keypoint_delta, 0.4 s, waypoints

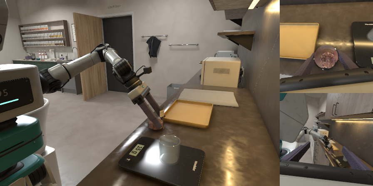R -376 4 375, 73 7 68, 68 1 -73, 128. L 76 303 641, 57 81 -15, -25 0 -97, 83. Camera 339, -1 28 96, 100 2 0

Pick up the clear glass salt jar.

R500500500 L499500500504501514497501487
